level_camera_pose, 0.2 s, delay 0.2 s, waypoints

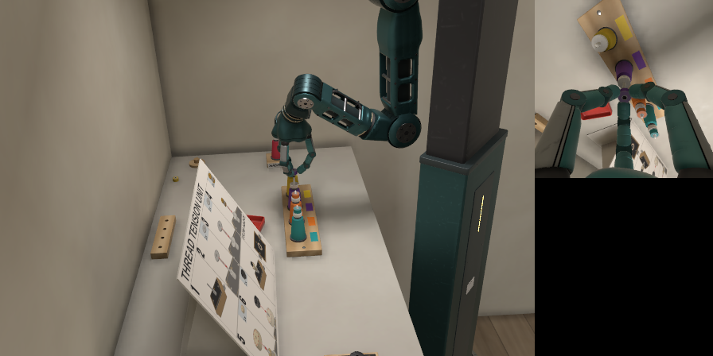R 28 686 1297, 0 100 0, 54 0 -84, 15, tips 0 -15 151, 14 8 151, -13 8 151. Base. Camera 822, -3 48 88, 100 6 0
R507671574500600500554500416015t500500500i500500500m500500500 B500500500

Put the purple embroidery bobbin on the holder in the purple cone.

R507673574500600500553500416000t500511494i484490491m516491491 B501500500
